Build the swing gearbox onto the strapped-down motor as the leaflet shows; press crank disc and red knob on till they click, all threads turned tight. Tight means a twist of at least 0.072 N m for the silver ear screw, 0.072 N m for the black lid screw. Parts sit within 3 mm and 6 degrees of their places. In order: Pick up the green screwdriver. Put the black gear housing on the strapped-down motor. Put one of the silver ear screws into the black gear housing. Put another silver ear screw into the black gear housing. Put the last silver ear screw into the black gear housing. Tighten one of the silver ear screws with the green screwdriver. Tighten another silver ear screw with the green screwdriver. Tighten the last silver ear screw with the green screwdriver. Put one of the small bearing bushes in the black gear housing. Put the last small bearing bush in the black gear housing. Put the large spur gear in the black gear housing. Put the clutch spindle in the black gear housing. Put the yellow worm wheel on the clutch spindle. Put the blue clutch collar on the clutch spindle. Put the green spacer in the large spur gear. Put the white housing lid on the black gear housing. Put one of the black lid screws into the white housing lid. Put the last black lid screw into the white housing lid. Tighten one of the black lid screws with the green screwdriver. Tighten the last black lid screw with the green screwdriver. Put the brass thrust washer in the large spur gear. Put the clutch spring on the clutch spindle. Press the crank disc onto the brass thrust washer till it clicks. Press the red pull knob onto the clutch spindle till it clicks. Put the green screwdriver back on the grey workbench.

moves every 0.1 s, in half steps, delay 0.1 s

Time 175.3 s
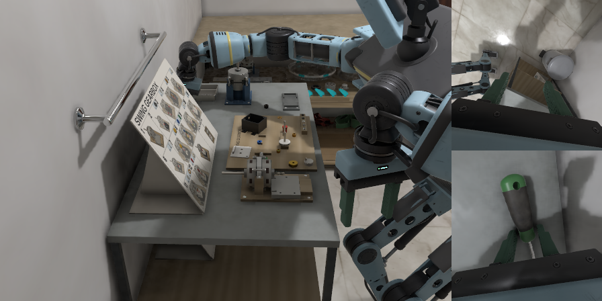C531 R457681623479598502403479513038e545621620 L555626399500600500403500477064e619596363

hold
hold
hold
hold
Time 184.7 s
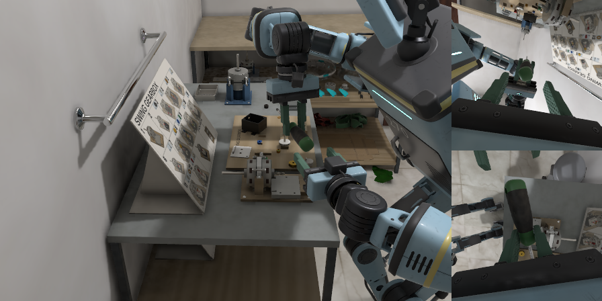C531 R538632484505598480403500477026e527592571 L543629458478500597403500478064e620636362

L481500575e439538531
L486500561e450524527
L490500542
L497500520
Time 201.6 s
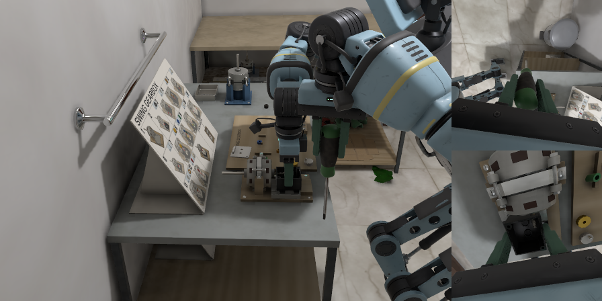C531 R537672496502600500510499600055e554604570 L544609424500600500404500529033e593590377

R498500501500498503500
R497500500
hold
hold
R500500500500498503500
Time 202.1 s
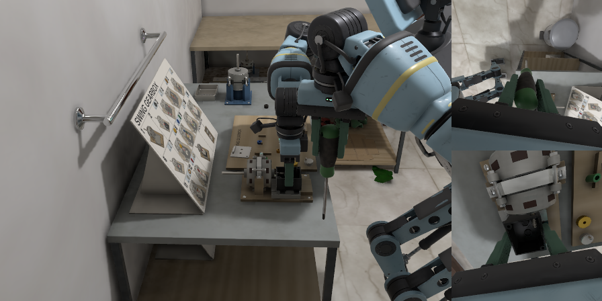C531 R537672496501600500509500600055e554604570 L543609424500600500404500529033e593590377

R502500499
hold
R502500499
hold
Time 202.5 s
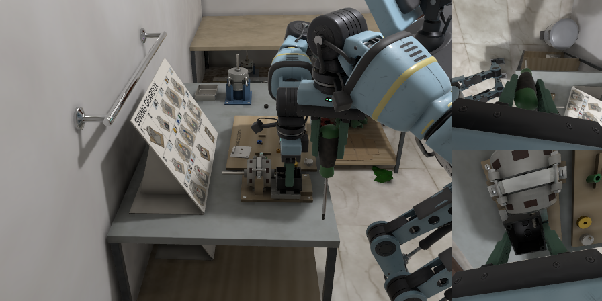C531 R537672496500600500508500600055e554604570 L543609424500600500404500529033e593590377

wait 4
R498500501
R496500501
R491500501
R490500500
R490500500
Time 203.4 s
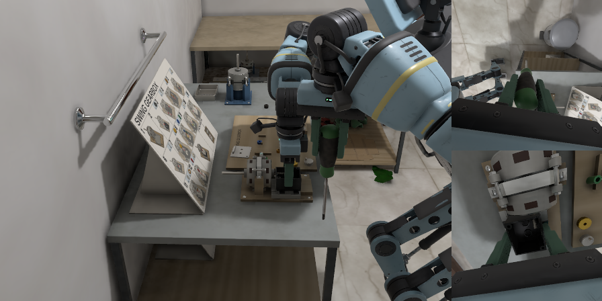C531 R537672496500600500508500600055e554604570 L543609424500600500404500529033e593590377

R493500500
R491500501
hold
hold
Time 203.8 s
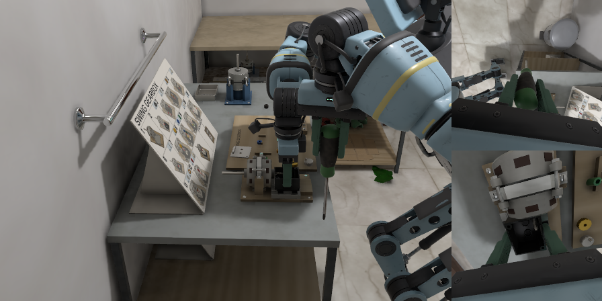C531 R536672496501600500509500600055e554604570 L544609424500600500404500529033e593590377

R498500501500500500500
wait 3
R500500500
hold
hold
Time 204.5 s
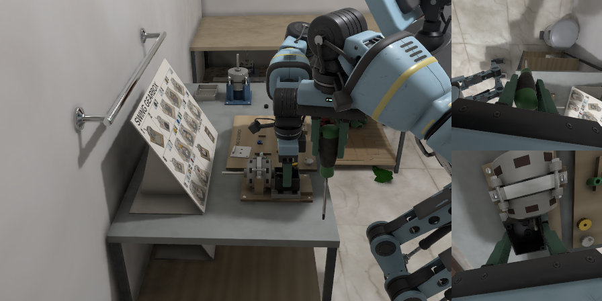C531 R536672496501600500509500600055e553604570 L543609424500600500404500529033e593590377

hold
R500500500500500500515
hold
hold
hold
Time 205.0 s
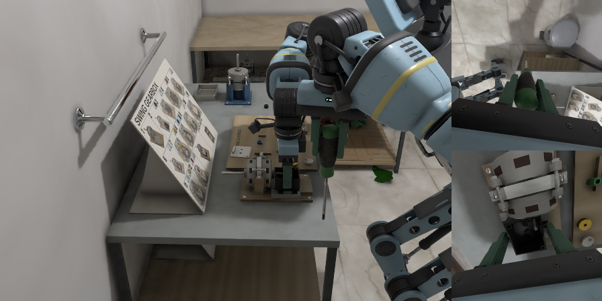C531 R536672496501600500509500600070e554604570 L543609424500600500404500529033e593590377

R500494500
R496472501
R493448505500498503460
R502432520500488503460
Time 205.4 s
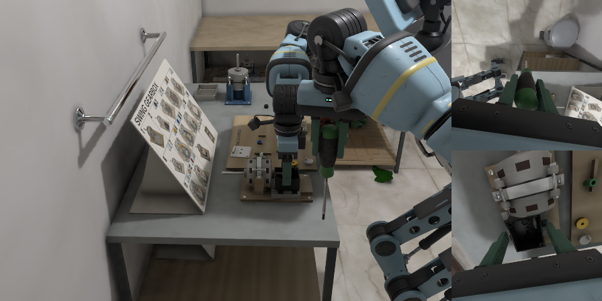C531 R535668496501600500509500600069e554603570 L543609424500600500404500529033e593590377

R513434540500476500460
R523460567499462498469
R528490588502450499500
R532502597502442499500
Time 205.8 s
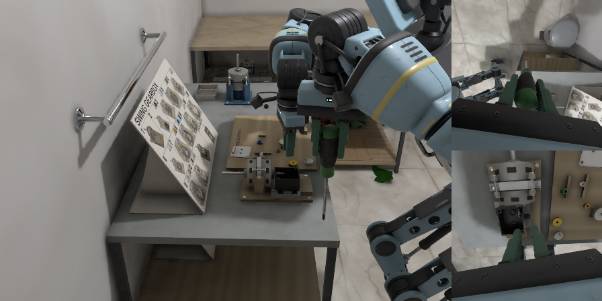C531 R538657504500600500492500600020e555597580 L543609424500600500404500529033e593590376

R533504596500442500500
R532502597500442500500e530504596
R532502597502442499500e537506594
R533502596502444499500e543510592
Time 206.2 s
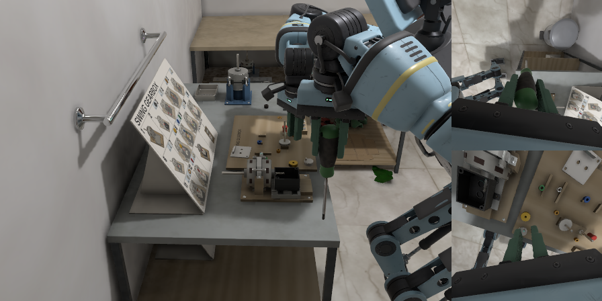C531 R545658528499600500446500584017e560598601 L543609424500600500404500529033e593590376

R533504596500444497500e550514592
R532502597500442497500e558512589
R530502596500442500500
R532502597500442500500
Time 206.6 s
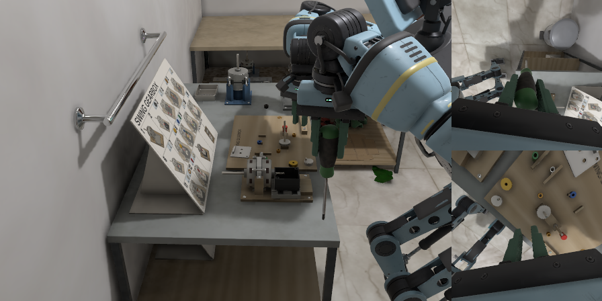C531 R552658549500600500416500554017e571601621 L543609424500600500404500529033e593590377

R531504593502444499500
R527512581502450499500
R522522563502460499500
R514538537500476500500
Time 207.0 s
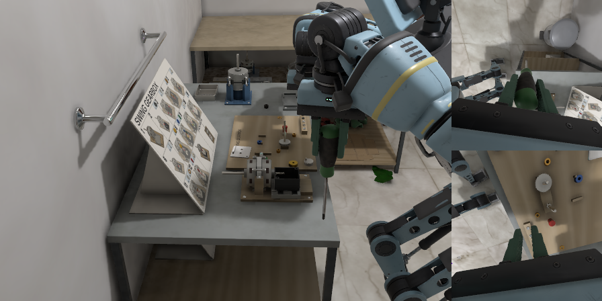C531 R559660568500600500402500517017e587606638 L543609424500600500404500529033e593590377

R505548514e513514508
R501548504
R500540500
R500524500
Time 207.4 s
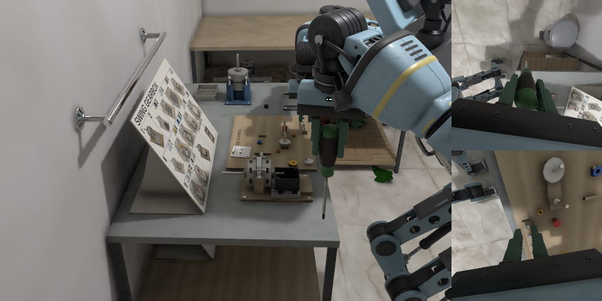C531 R560670571500600500401500511017e592610642 L543609424500600500404500529033e593589376

hold
hold
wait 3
R500504500
R500510500
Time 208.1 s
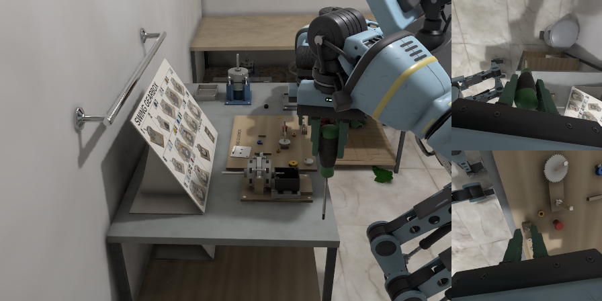C531 R560671571500600500401500511017e592611642 L543609424500600500404500529033e593589376

R500512500
R500512500
R500512500
R500512500
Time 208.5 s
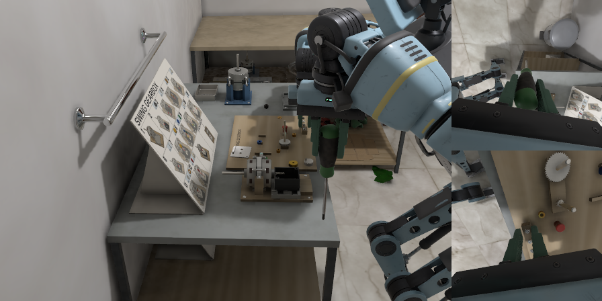C531 R560674571500600500401500511017e592612642 L543609424500600500404500529033e593589376

R500510500
R500510500
R500512500
R500512500
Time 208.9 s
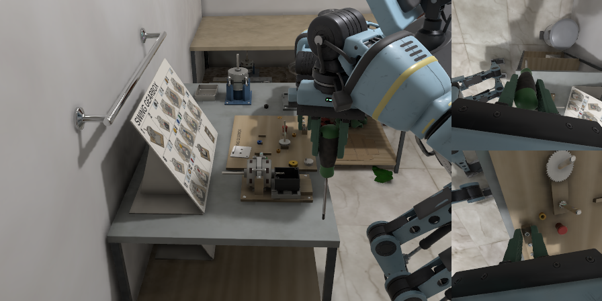C531 R560676571500600500401500511017e592613641 L543609424500600500404500529033e593589376

R500500500
hold
hold
hold
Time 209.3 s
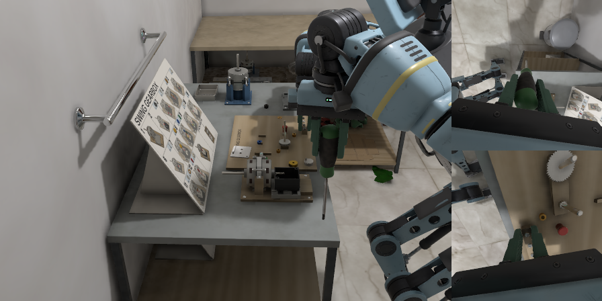C531 R560677571500600500401500511017e592614641 L543609424500600500404500529033e593589376

hold
hold
R500500500500500500483
hold
hold
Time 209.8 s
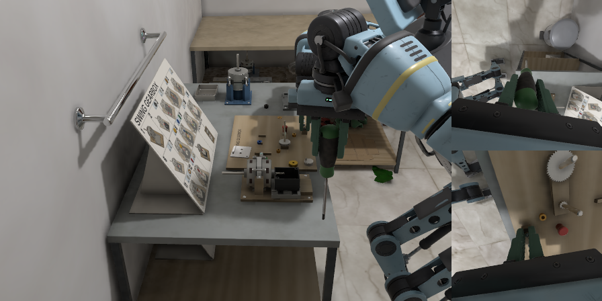C531 R560677571500600500401500511008e592614641 L543609424500600500404500529033e593589376

hold
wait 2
R500474500
R500446500
R499422498
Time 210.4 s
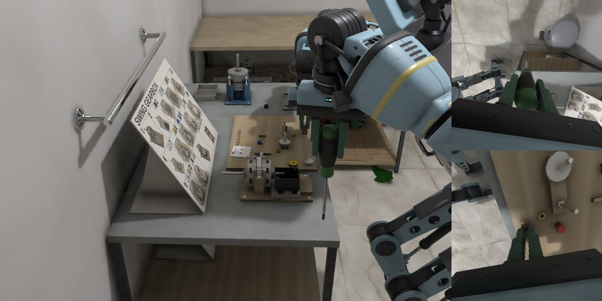C531 R560673571500600500401500511008e592613641 L543609424500600500404500529033e593589376

R497412492
R488428465e465460471 Le500500500
R477456433e436462447
R470480411
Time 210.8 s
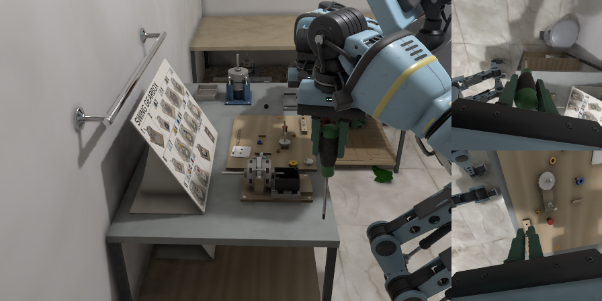C531 R558657566500600500401500511008e589606639 L543609424500600500404500529033e593589376

R468494405
R467498404500498500500
R467500404
R468500405e442492411
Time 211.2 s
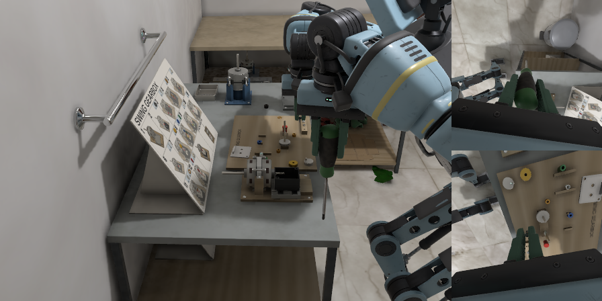C531 R551655545501600501401501510008e572602622 L543609424500600500404500529033e593589376

R467500404e452488414
R467500404
R468500405
R467498404
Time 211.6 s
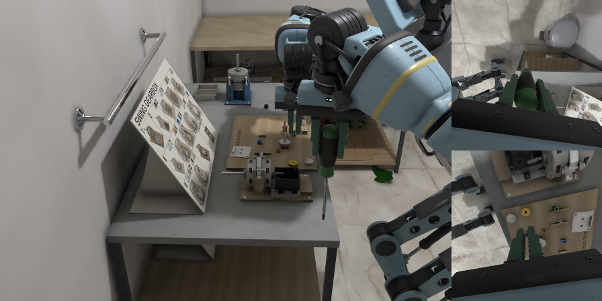C531 R544655524501600500400501510008e561600603 L543609424500600500404500529033e593589376

R467498404498498501500
R467500404
R467500404
R468500405
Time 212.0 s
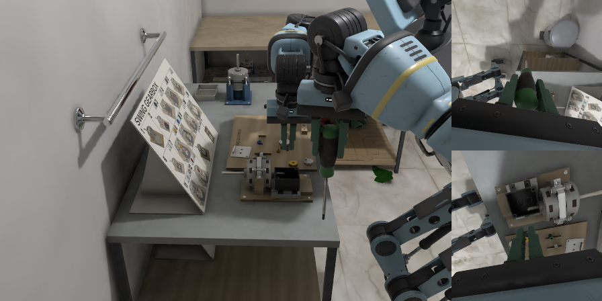C531 R538655506501600500400501509008e555601581 L543609424500600500404500529033e593589376

R470504411e500502405
R476520434e504506429
R484536460
R491550484
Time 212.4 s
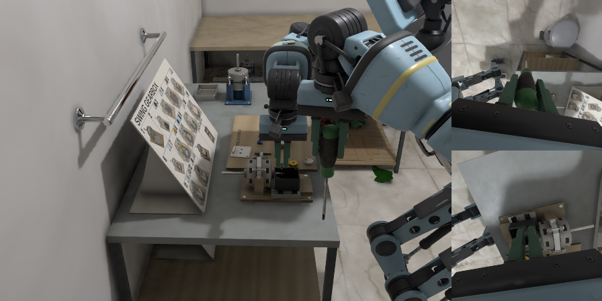C531 R531658487501600500400501509008e554602561 L543609424500600500404500529033e593589376

R497554495
R498550501
R500542500
R501524502
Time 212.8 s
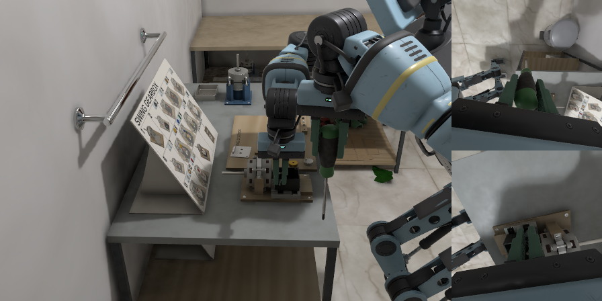C531 R530669485500600500400500509008e554607559 L543609424500600500404500529033e593589376

R501508502
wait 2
R500500500
R500502500
R500506500
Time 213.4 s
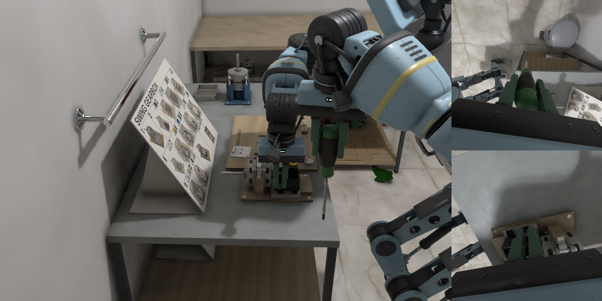C531 R531671485500600500400500509008e554609559 L543609424500600500404500529033e593589376

R503508500
R503508500
R501508502
R500510500
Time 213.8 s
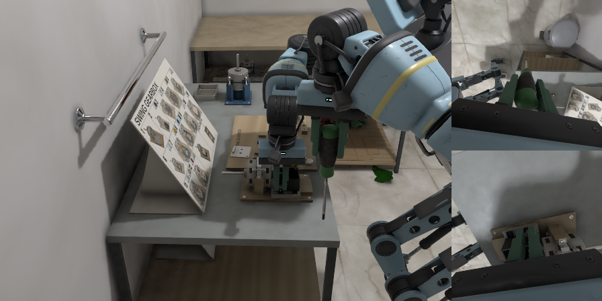C531 R531672485500600500400500509008e554610559 L543609424500600500404500529033e593589376

R500510500
R500510500
R500512500
R500500500
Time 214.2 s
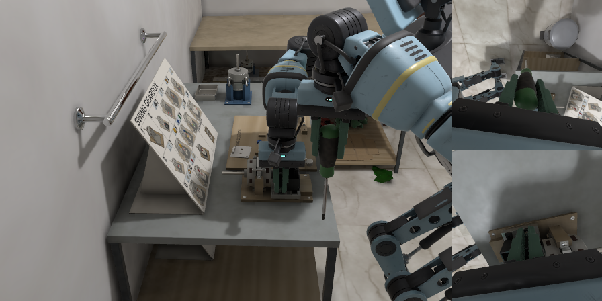C531 R531674486500600500400500509008e554611559 L543609424500600500404500529033e593589376

hold
hold
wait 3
R500496500
R500492500
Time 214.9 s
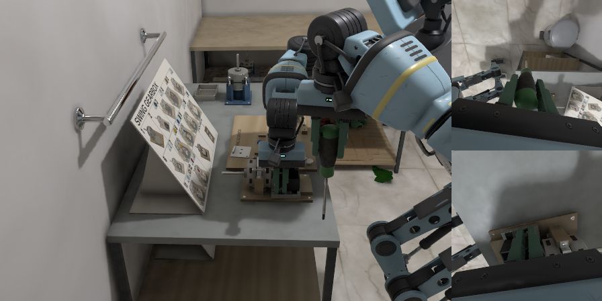C531 R531674486500600500400500509008e554611559 L543609424500600500404500529033e593589376

R500492500
hold
hold
hold
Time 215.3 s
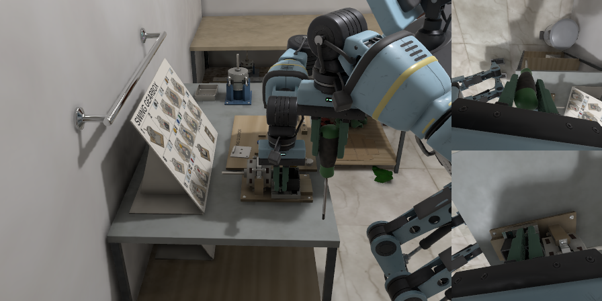C531 R531673486500600500400500509008e554610559 L543609424500600500404500529033e593589376

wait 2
R502502499
hold
R502504499
R500506500
R500508500
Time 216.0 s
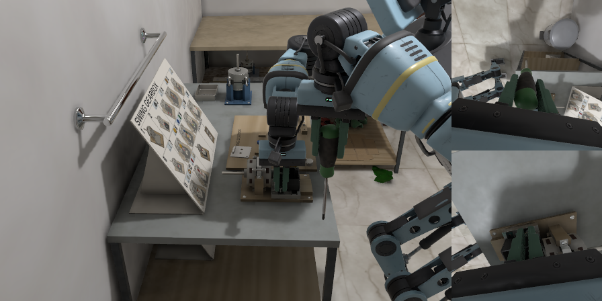C531 R531673486500600500400500509008e554610559 L543609424500600500404500529033e593589376

R500510500
R500508500
R500500500
hold
hold
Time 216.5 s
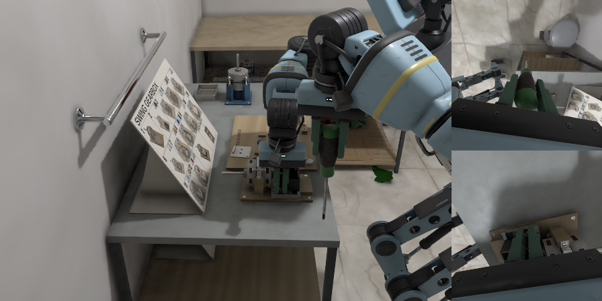C531 R531674486500600500400500509008e554611559 L543609424500600500404500529033e593589376

hold
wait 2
R500496500
R500492500
R500492500
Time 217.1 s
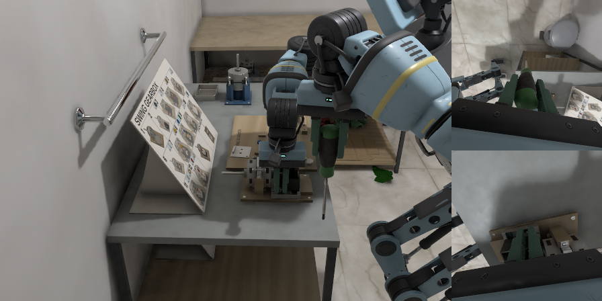C531 R531674486500600500400500509008e554611559 L543609424500600500404500529033e593589376

hold
hold
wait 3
R501502502
hold
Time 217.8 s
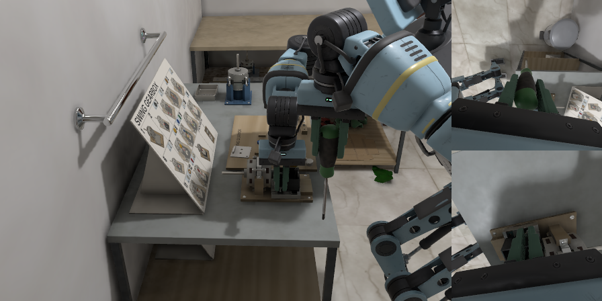C531 R531673486500600500400500509008e554610559 L543609424500600500404500529033e593589376

R500504500
R500506500
R500508500
R500508500
